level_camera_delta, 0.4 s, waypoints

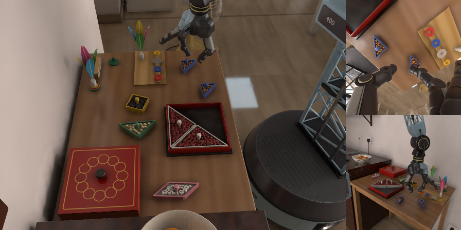R 80 711 903, -3 100 2, -79 -4 61, 31, tips 0 -29 176, 30 125 157, 0 26 178, -30 124 157. Base. Camera 818, 0 76 65, 100 0 0

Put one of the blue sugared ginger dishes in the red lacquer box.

R477524550501521501501t500499500i500501500m500500500r500499501
